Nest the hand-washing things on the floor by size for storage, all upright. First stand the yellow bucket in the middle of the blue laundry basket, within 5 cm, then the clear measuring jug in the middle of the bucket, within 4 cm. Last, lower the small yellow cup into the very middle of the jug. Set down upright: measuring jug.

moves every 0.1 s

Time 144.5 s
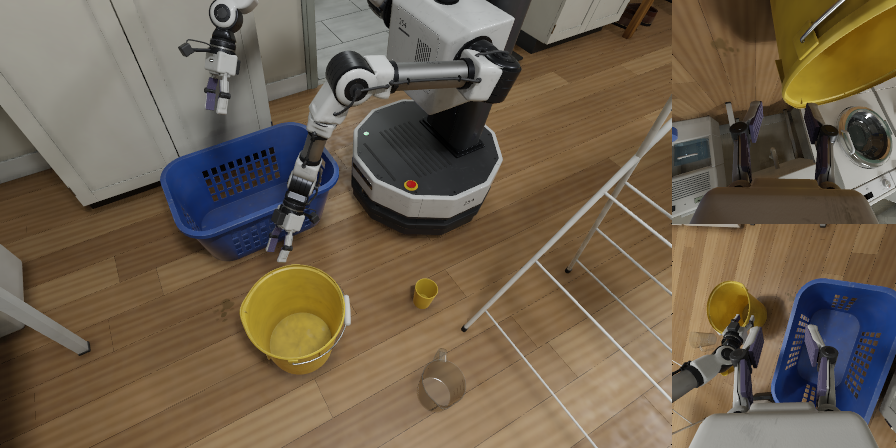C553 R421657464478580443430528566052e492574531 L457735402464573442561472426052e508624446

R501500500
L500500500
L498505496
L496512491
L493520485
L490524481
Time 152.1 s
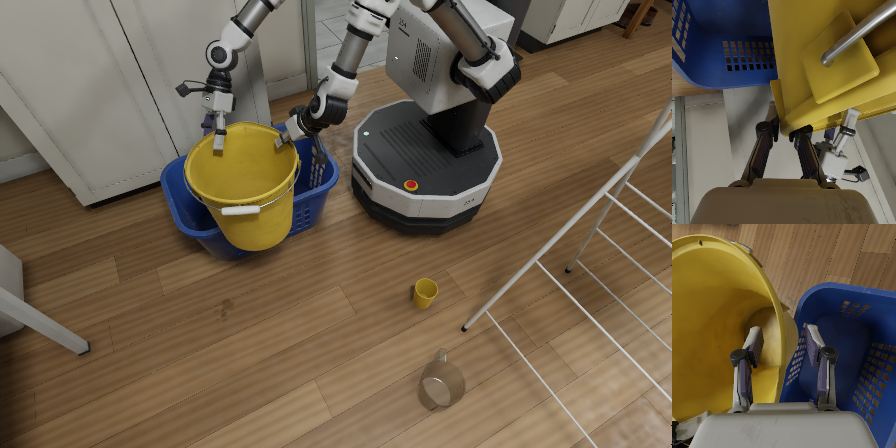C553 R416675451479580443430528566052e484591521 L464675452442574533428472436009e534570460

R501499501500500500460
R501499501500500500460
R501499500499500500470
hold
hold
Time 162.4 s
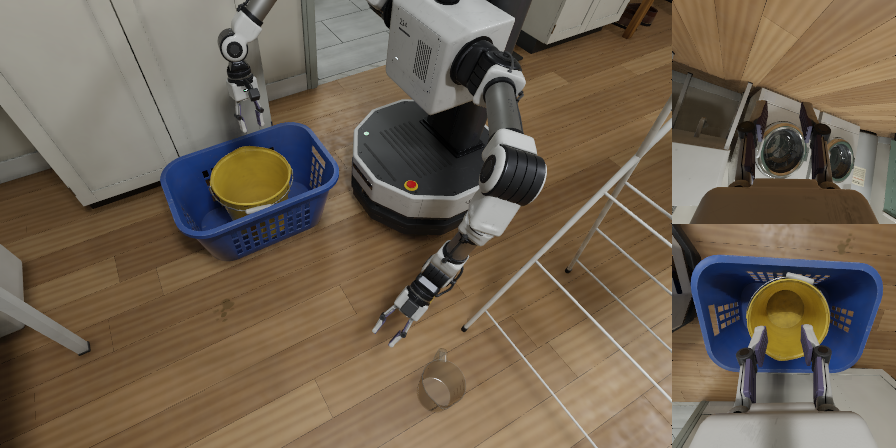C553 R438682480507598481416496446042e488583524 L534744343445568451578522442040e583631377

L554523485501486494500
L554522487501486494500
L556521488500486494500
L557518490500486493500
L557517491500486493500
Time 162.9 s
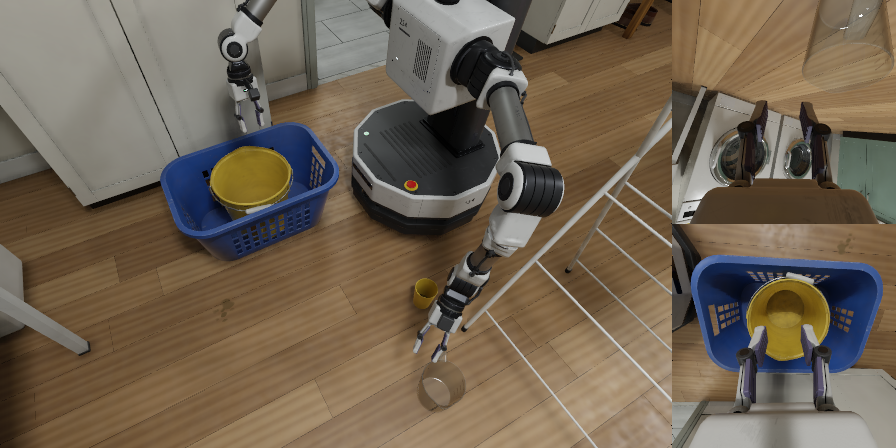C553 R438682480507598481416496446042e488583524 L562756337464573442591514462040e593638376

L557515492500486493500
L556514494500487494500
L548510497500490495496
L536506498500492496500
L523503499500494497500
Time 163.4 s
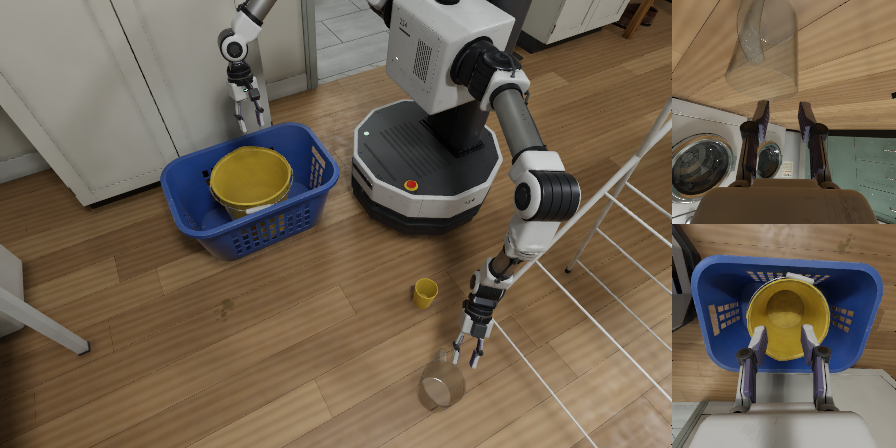C553 R438682480507598481416496446042e488583524 L587762334483576437598506480036e603643376

L510500500500497498500
L503499500
hold
hold
hold
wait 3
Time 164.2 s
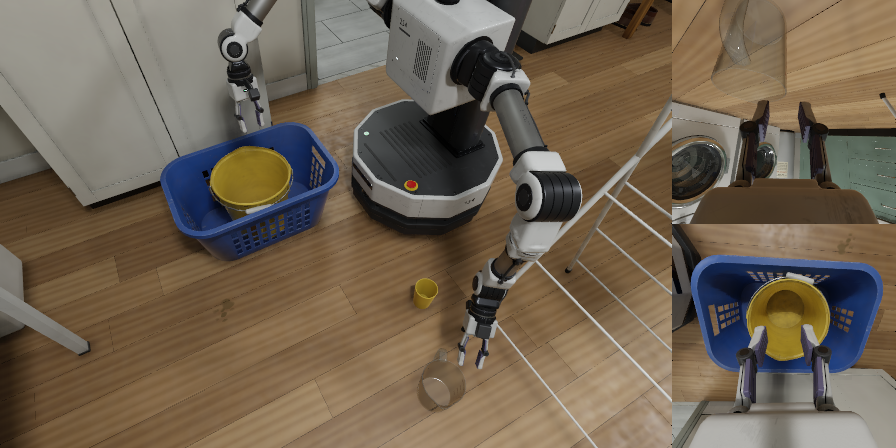C553 R438682480507598481416496446042e488583524 L590763334486576437598504483036e603643376

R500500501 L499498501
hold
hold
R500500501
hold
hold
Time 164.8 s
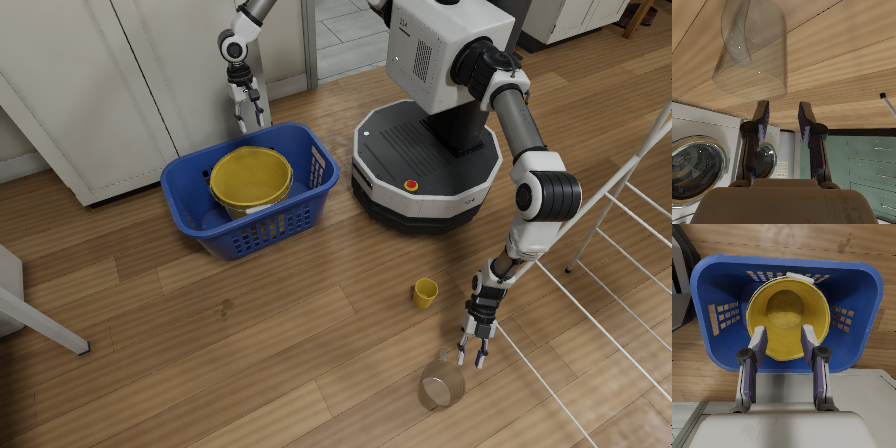C553 R438683480507598481416496446042e488583524 L589763334486576437598504483036e603643376

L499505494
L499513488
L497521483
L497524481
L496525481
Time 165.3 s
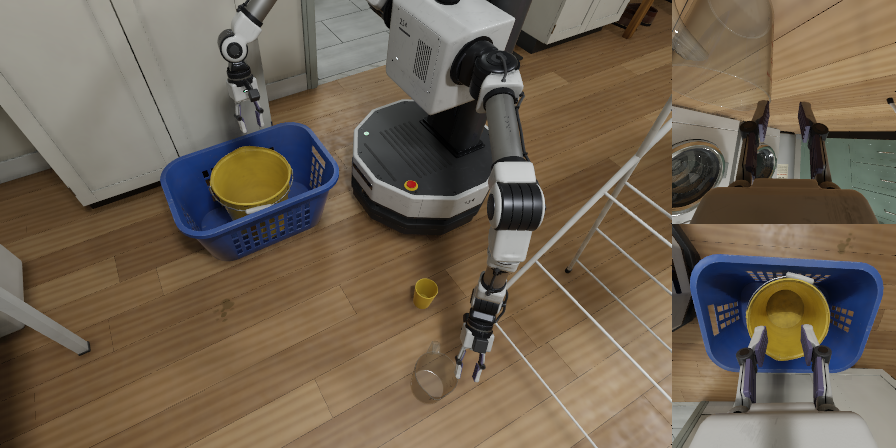C553 R438683480507598481416496446042e488583524 L588772327485576437598505482036e591652377

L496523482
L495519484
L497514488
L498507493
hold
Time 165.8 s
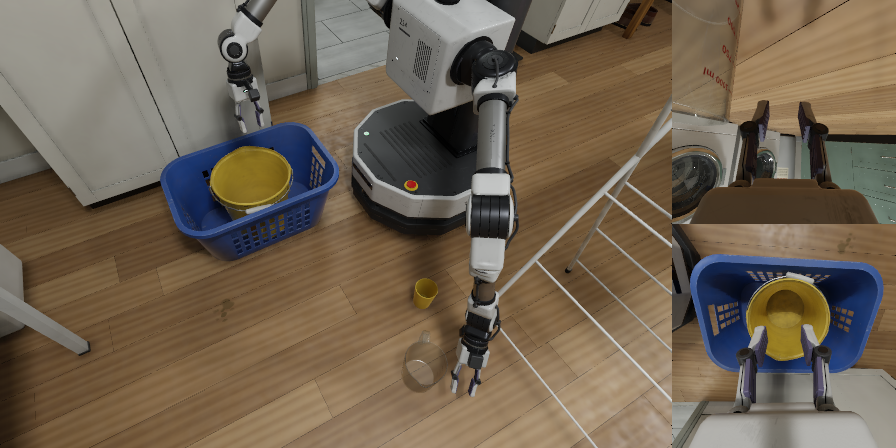C553 R438683480507598481416496446042e488583524 L587780320485576437598505483036e583665381

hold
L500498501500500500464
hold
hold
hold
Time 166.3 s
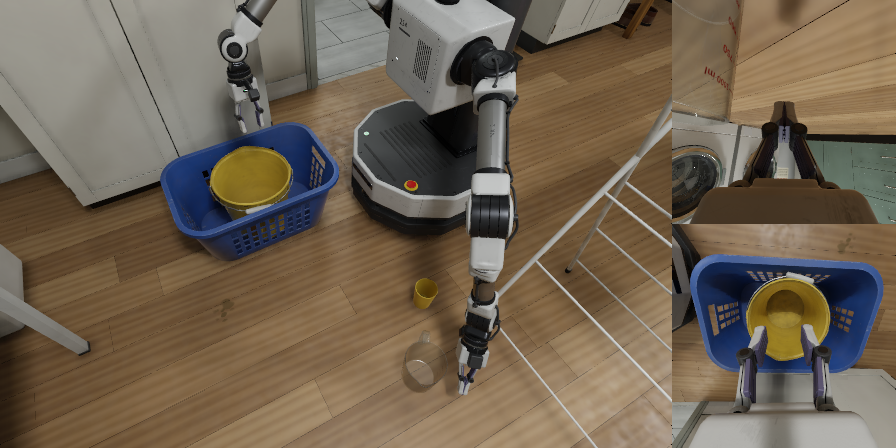C553 R438683480507598481416496446042e488583524 L587780321485577437598504483000e583665381

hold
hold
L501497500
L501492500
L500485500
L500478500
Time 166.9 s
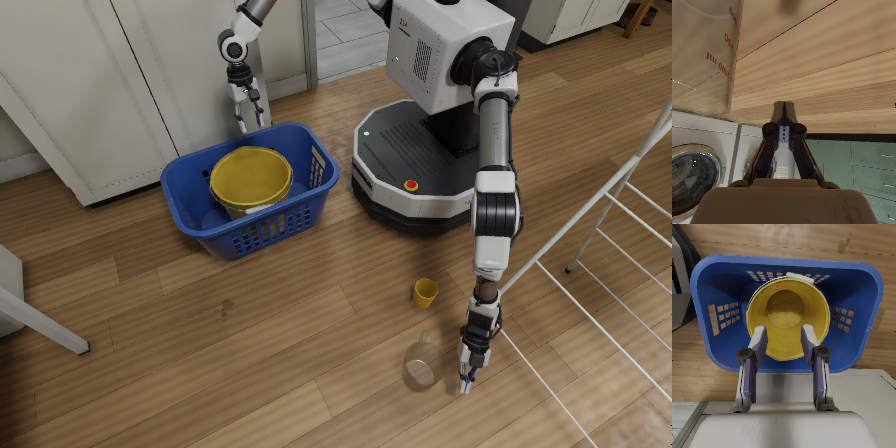C553 R438683480507598481416496446042e488583524 L587776321486577437598504483000e584662380

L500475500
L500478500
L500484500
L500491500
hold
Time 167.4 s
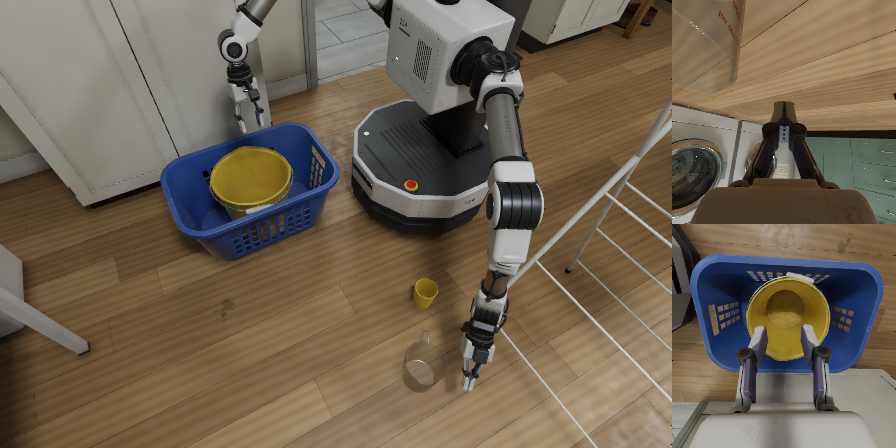C553 R438683480507598481416496446042e488583524 L587769320486577437598504483000e590651377

R500499501
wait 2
L501492507500500500528
L502486515500500500536
L499485524
L495488532
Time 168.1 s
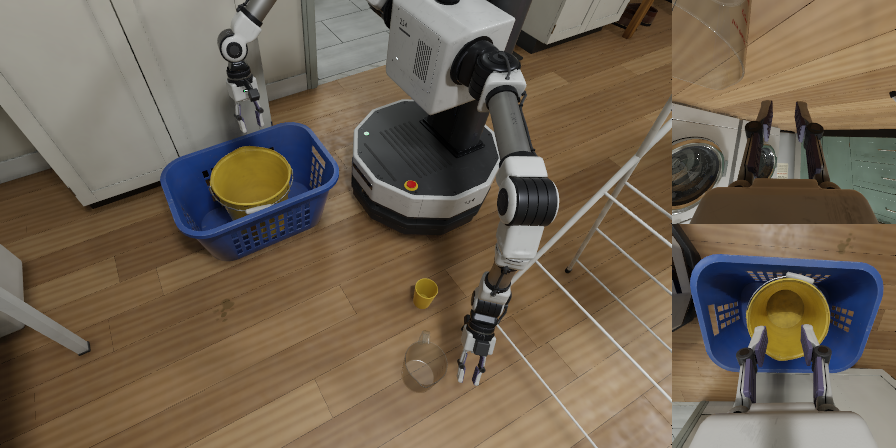C553 R438683480508598481416496446042e488583524 L587765324486577437598504483028e595646376

L490492542
L487495547
L485503540
L486510528
L489519507
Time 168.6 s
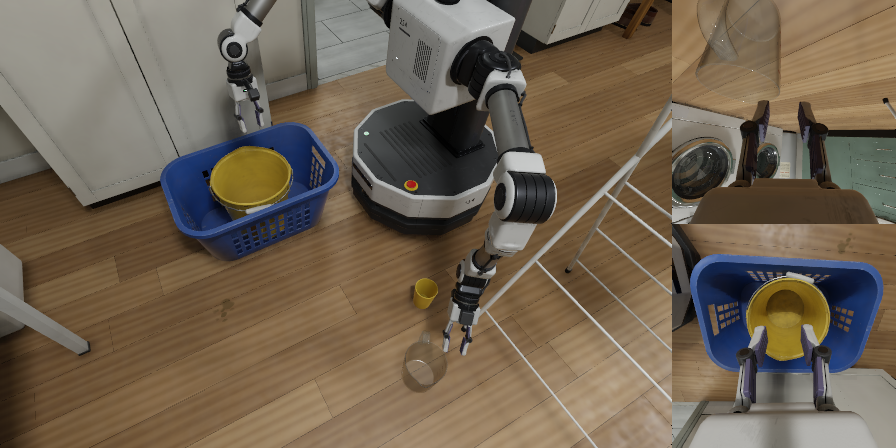C553 R438683480507598481416496446042e488583524 L581765344486576437598504483036e590645376

L493523490
L495525481
L495523480
L496520483
L497515487
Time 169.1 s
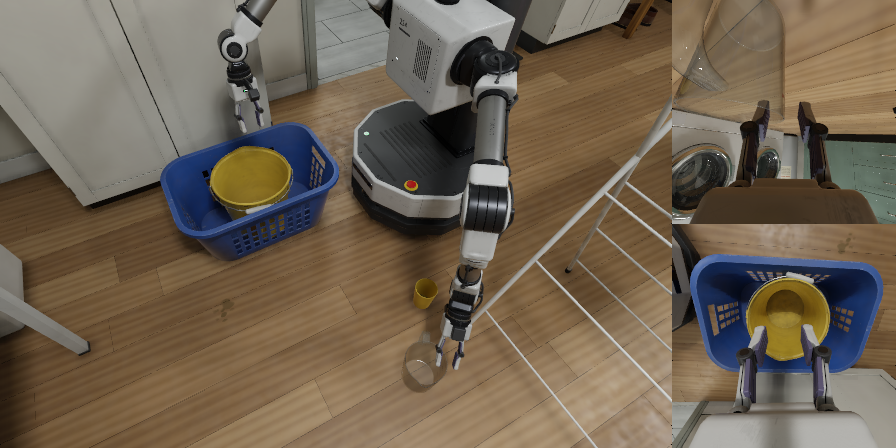C553 R438683480507598481416496446042e488583524 L578777337485577437598505482036e577658380

L498508493
L499502497
hold
L501498500499500500464
hold
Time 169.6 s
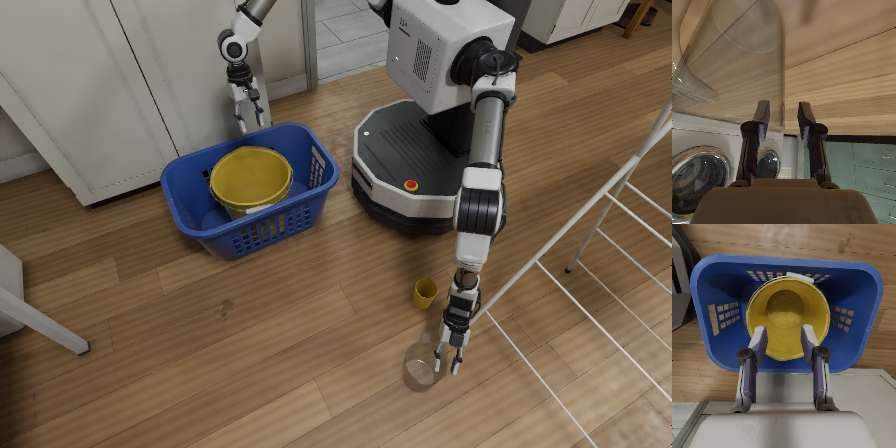C553 R438683480507598481416496446042e488583524 L577780335485576437598504483030e575661381

hold
hold
L500498500
L500492500
L500485500
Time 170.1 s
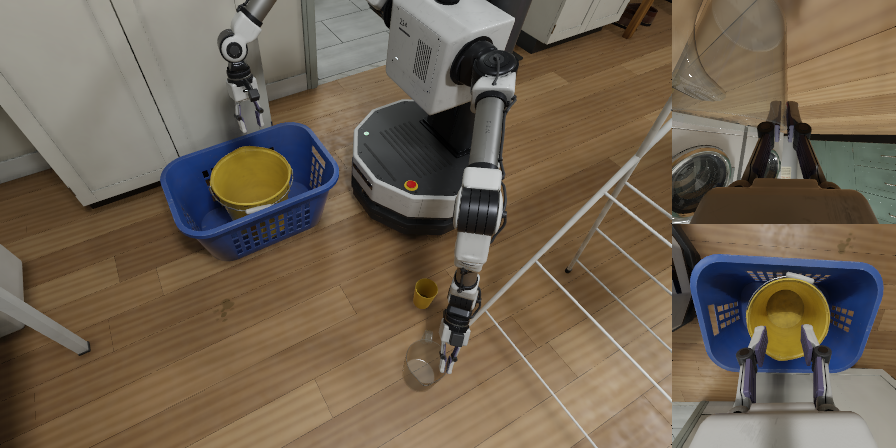C553 R438683480507598481416496446042e488583524 L577779335485576437598504482006e576660381

L500478500
L500474500
L500477500
L500483500
L500491500
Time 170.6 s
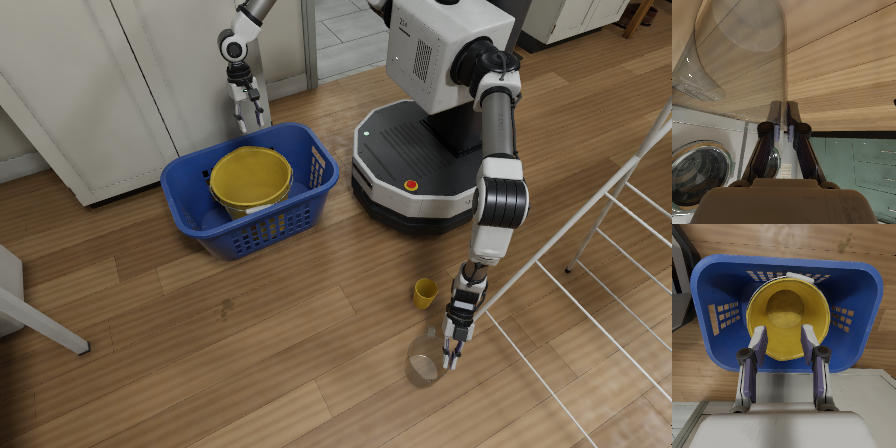C553 R438683480508598481416496446042e488583524 L577770335486576437598504483006e583649378

hold
hold
hold
L492493507500503500500
L482487514500507500500
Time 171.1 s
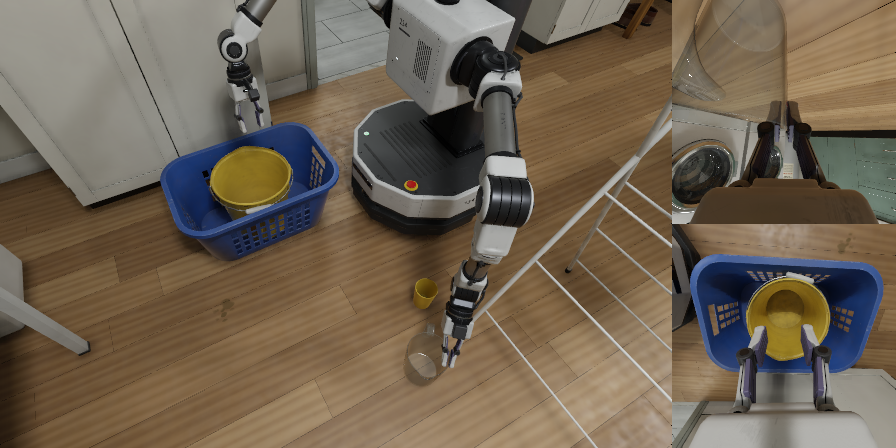C553 R438683480507598481416496446042e488583524 L575767336484576437598504480006e584648377

L471479522500511501500
L464475528500514501500
L459472531500516501500
L457471533500517501500
L457471532500518501500
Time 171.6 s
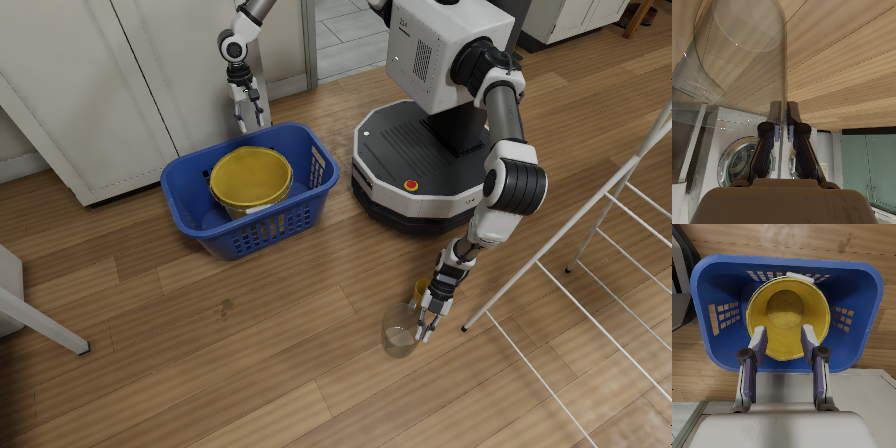C553 R438683480508598481416496446042e488583524 L556755351469576443590504457006e585637377

L457471533500518501500
L456470534500518501500
L456470534500517501500
L456471533500518501500
L457471533500518500500
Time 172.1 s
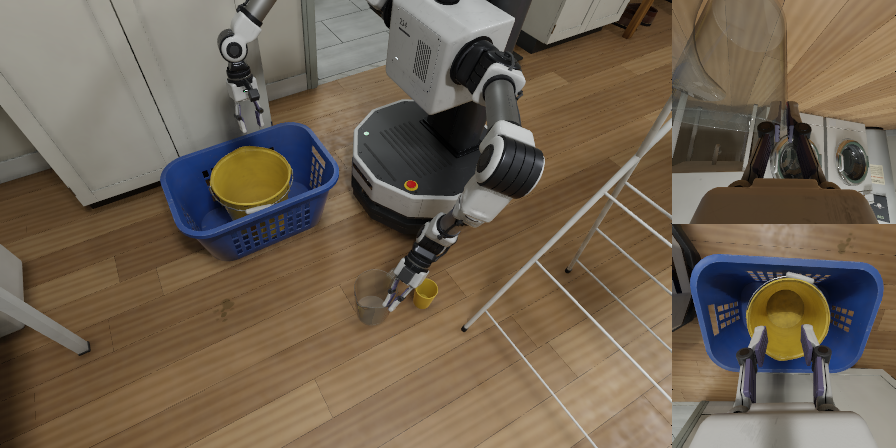C553 R438683480507598481416496446042e488583524 L534741367454576455573504432006e579625379

L457471534500518500500
L457471534501517501500
L457471534501517501500
L457470534500518501500
L457470534500518501500
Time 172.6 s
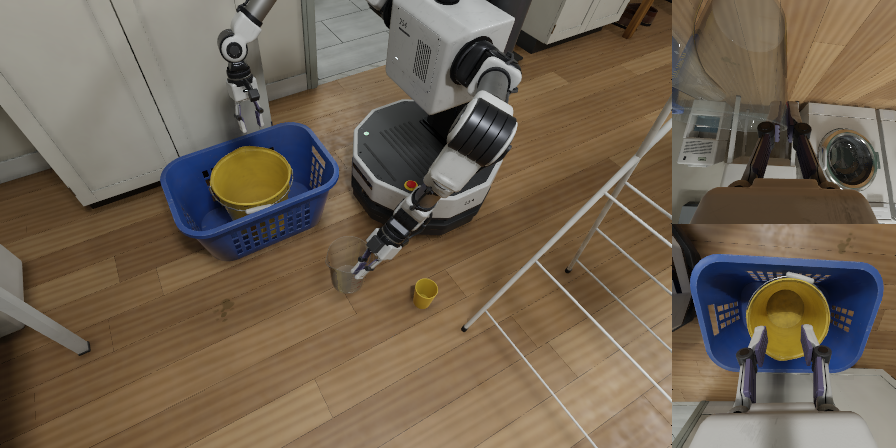C553 R438683480507598481416496446042e488583524 L513727384443576470550504413006e564611386

L457471534500518501500
L457471534501518500500
L458471534501518500500
L458470534500517501500
L458471534500517501500
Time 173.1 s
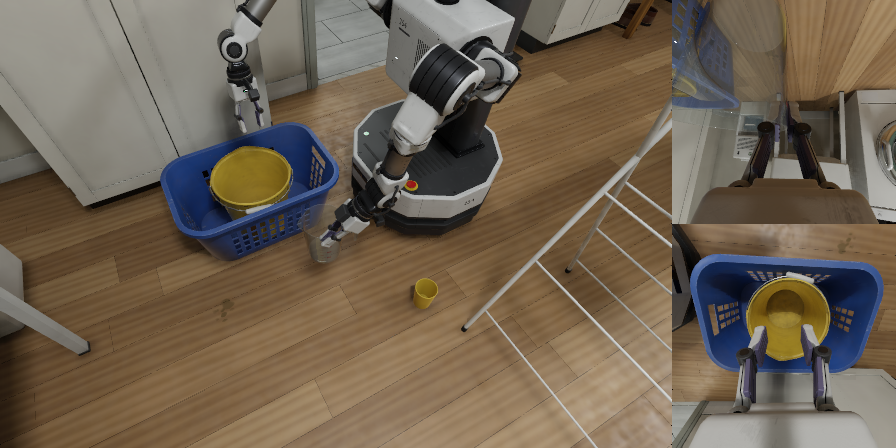C553 R438683480507598481416496446042e488583524 L491713400437577488523504403006e547597403

L457472535500518501500
L457473535501518500500
L456476535501518500500
L456480536501518501500
L454485537500518501500
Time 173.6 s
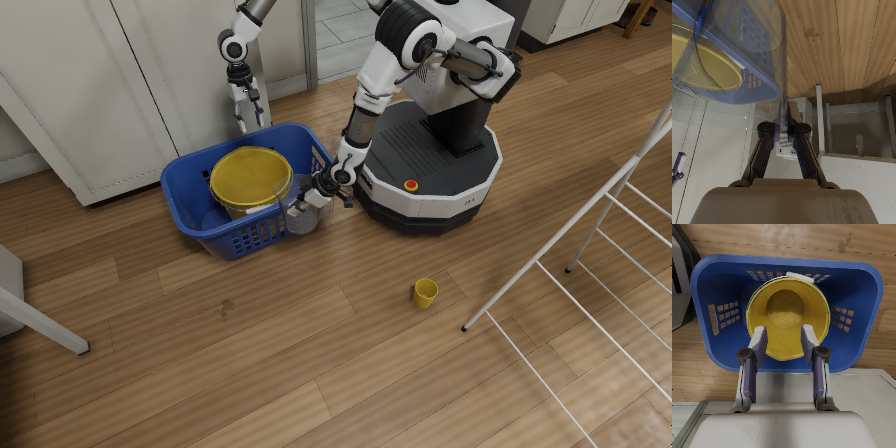C553 R438683480507598481416496446042e488583524 L469702418436577508492504400006e533588425

L454490538500518501500
L453496538500518501500
L452499539501518501500
L454502538501517500500
L454502538501517500500
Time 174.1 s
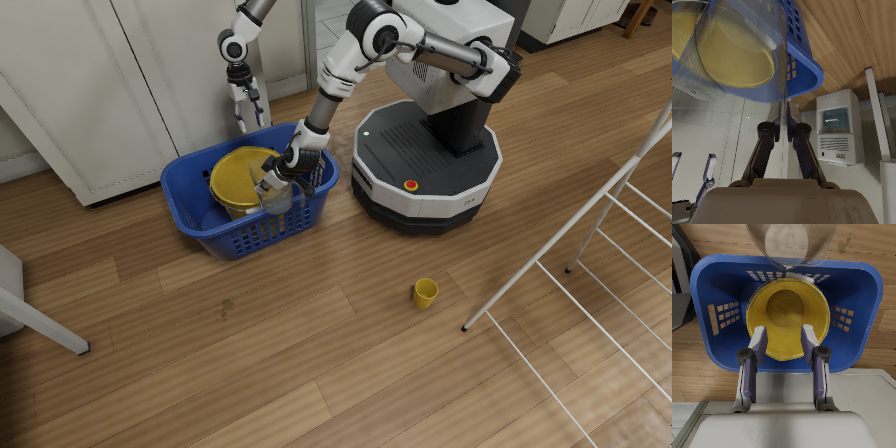C553 R438683480507598481416496446042e488583524 L445701437442577527463504407006e520594442

L453502538500517501500
L453502538500517501500
L454502537501516501500
L458502534501515501500
L467502527501512501500
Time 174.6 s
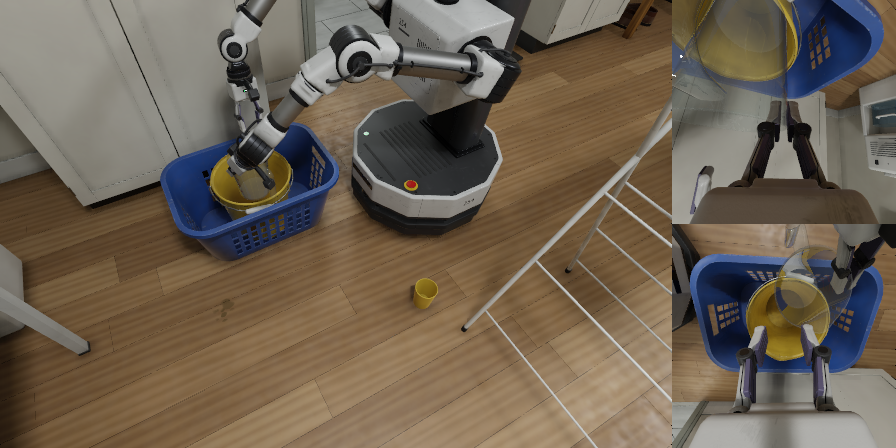C553 R438683480507598481416496446042e488583524 L423703454452577542438504422006e510612450

L478501519500508501500
L489499509
hold
L500498501
hold
hold
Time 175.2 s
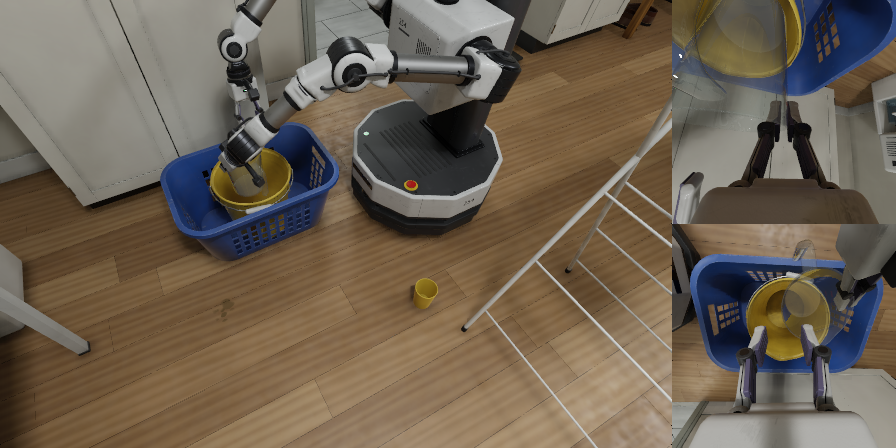C553 R438683480507598481416496446042e488583524 L418703458453577544435504424006e508619452

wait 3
L502499501
hold
L501499500
hold
hold
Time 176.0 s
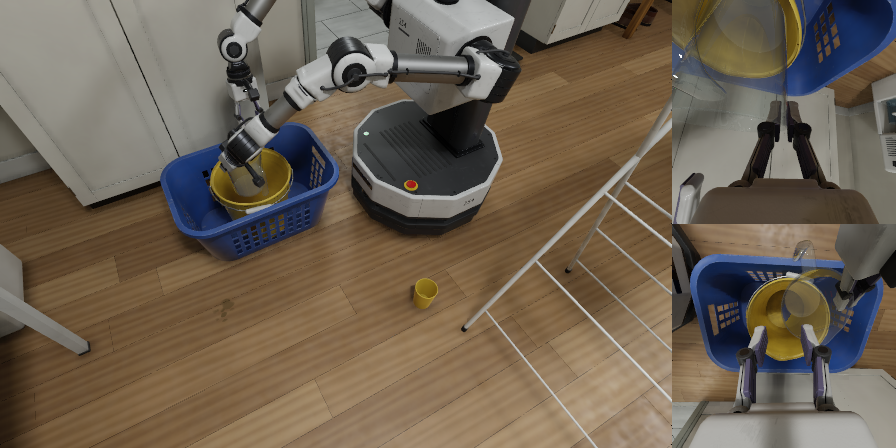C553 R438683480508598481416496446042e488583524 L418704458453577544435504424006e508619452

R502508499
R503517497
R503527496
R503530495
R504532494
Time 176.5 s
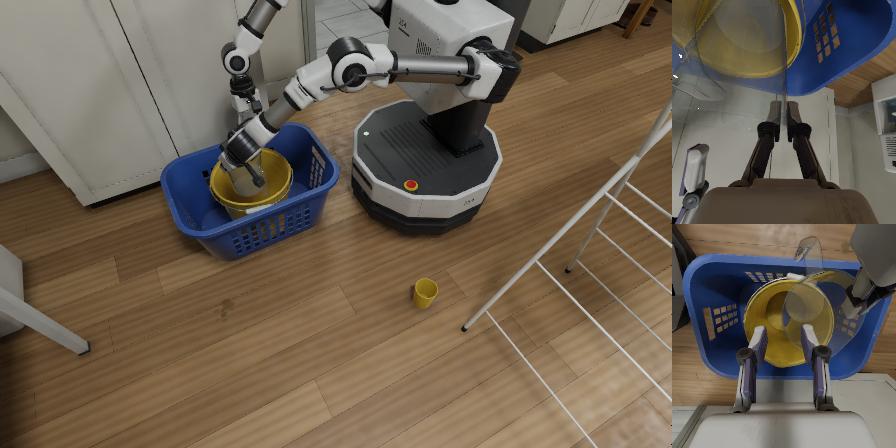C553 R438692478508598481416496446042e486589521 L418704458453577544435504424006e508619452

R504529494
R503524496
R502518497
R501509498
hold
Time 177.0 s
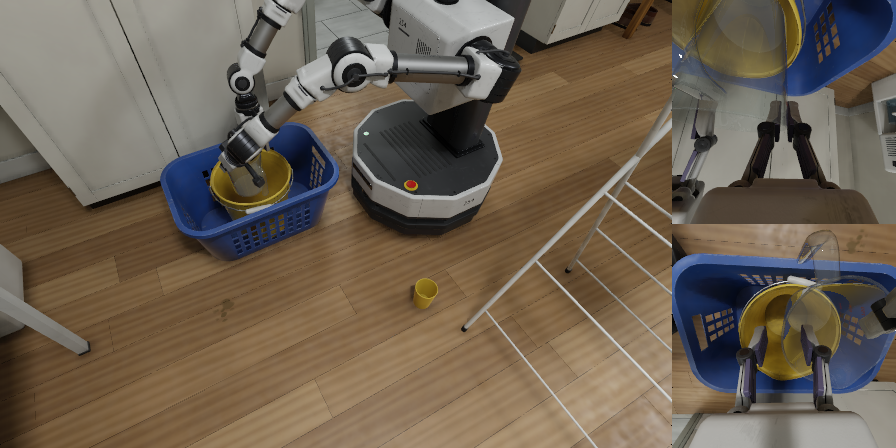C553 R439704476508598481416496446042e483596518 L418704458453577544435504424006e508619452

hold
R501499501500500500460
R501499501500500500460
R501499500500500500460
R500499500
